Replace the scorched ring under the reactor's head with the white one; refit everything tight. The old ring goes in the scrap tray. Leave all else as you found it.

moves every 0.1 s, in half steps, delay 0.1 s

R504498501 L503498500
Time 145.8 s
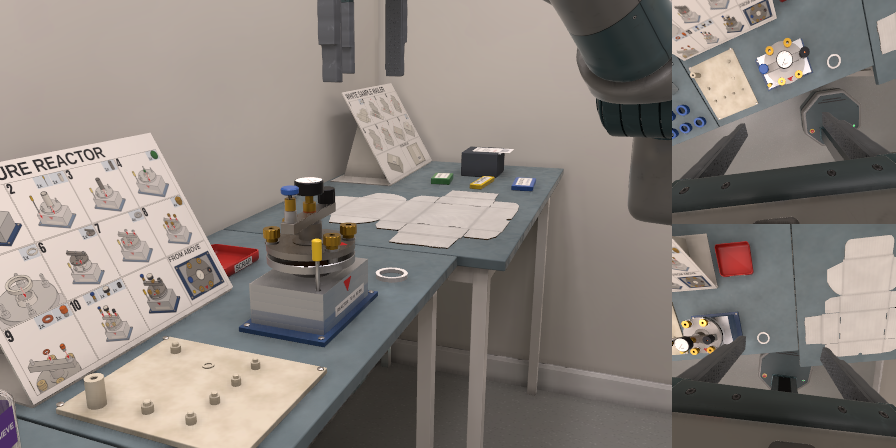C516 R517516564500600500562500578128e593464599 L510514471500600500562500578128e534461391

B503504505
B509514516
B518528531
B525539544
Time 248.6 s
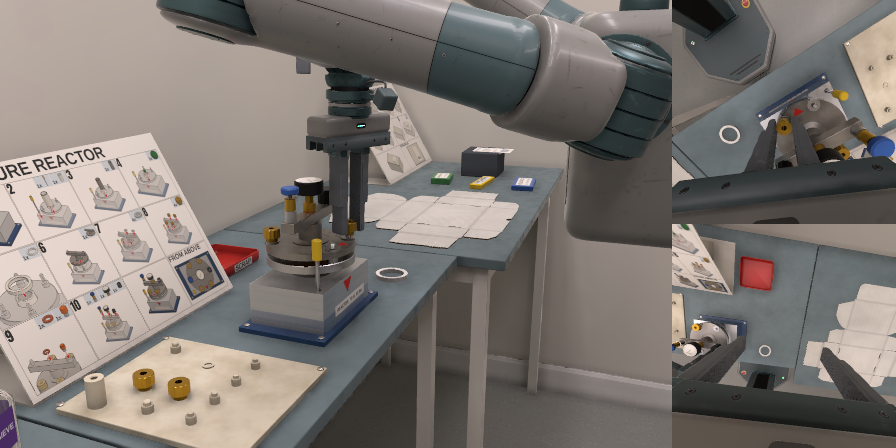C516 R494516565500600500542500591128e564466610 L504572495498600500434498425024e473487419

L503490500505356503500e508474503
L503490500504356501500e509474504
L503490500504358501500e509474501
L501498498503394500500
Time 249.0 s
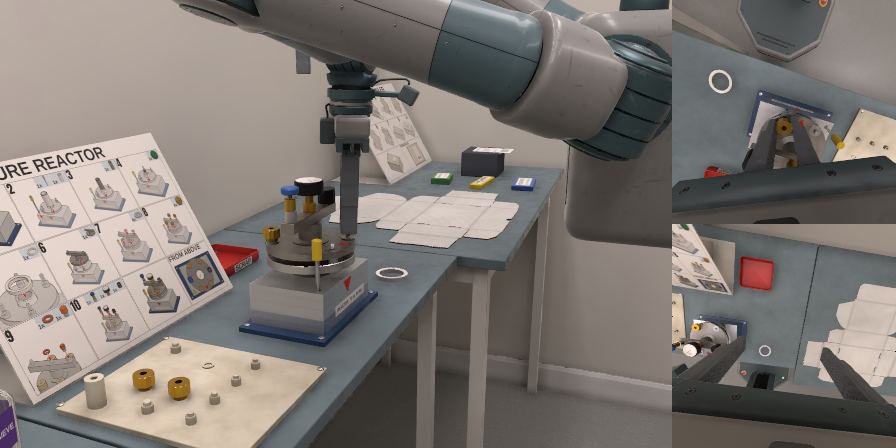C516 R494516565500600500542500591128e564466610 L504571495496600500513500401024e475482420

L501500498502440501500
hold
L503498500500494500500
hold
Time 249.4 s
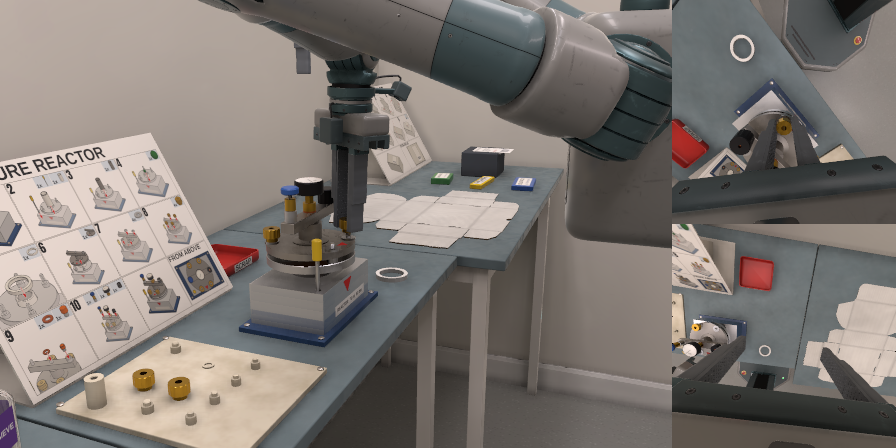C516 R494516565500600500542500591128e564466610 L504571495496600500557502418024e476480420

hold
L502474497
L504450491500506500500
L516438460500528500500
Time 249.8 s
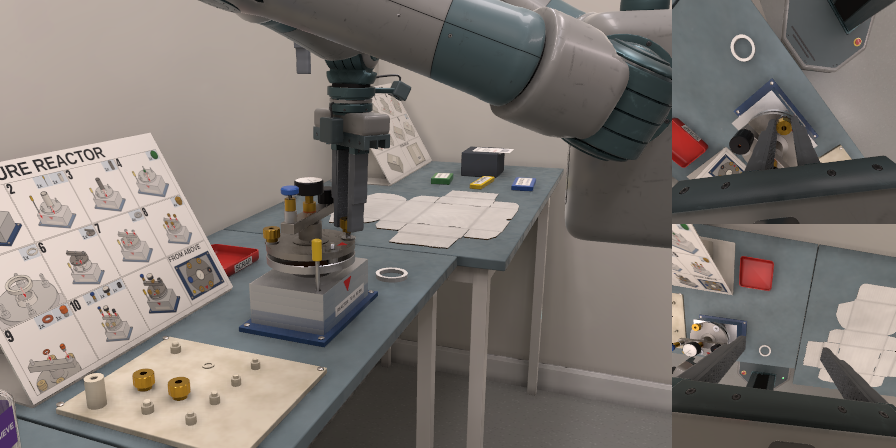C516 R494516565500600500542500591128e564466610 L504570495497600499557501418024e476479420

L523448423498554499500
L499468391498572499500e523518376
L463484377497578498500
L433494373497580498500
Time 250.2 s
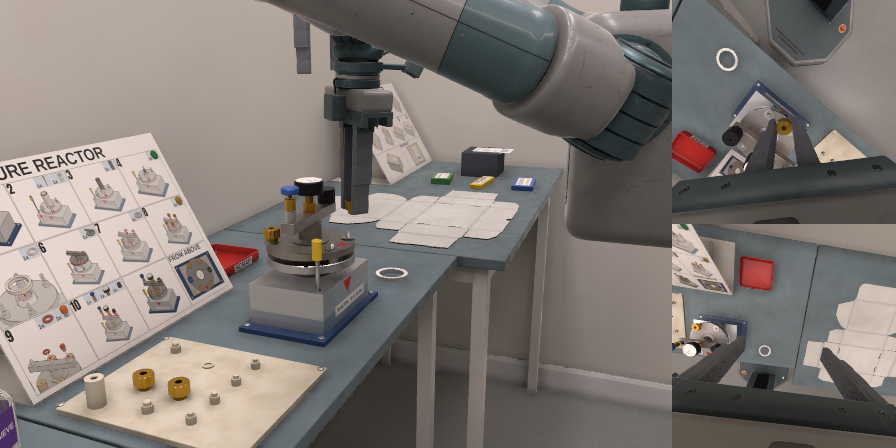C516 R494516565500600500542500591128e564466610 L506562485497600500535501406024e479477407

L419500376497580498500
L412512383497580500500e546574361
L408526392497580500500e547570383
L403548408497580500500
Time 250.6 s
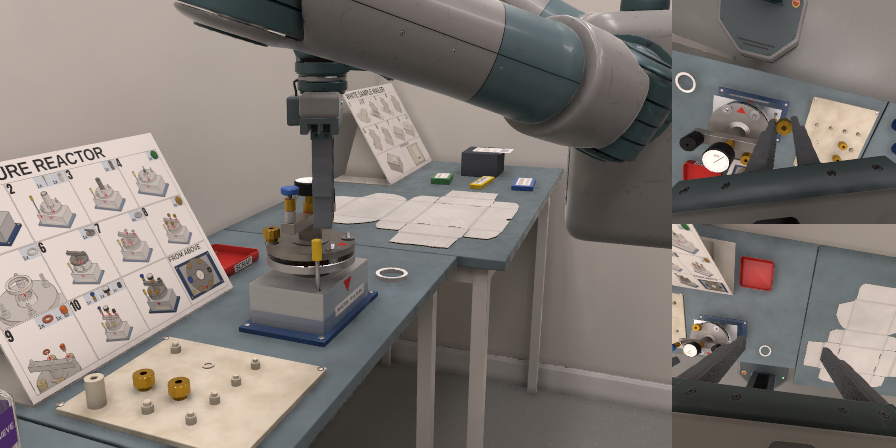C516 R494516565500600500542500591128e564466610 L493562464499600501488501401024e486489379

L398568427497580500500
L392582438497580500500
L392588442497582500500
L395592444499582502500
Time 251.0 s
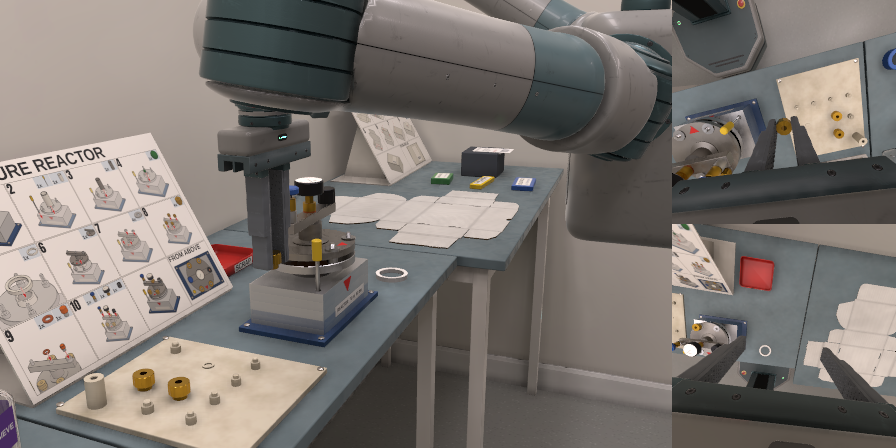C516 R494516565500600500542500591128e564466610 L476572450500600501444500417024e492501366

L404594448499580502500e500538493
L431598463500572503500
L457596477500562503500
L481582492500542503500
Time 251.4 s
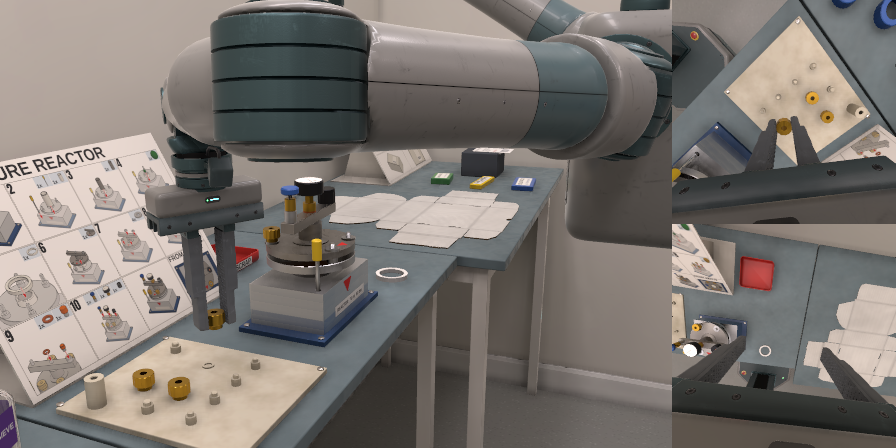C516 R494516565500600500542500591128e564466610 L461586441501600500416501447024e493508363

L494560498499522502500
L502540501
L502526501
L502514501
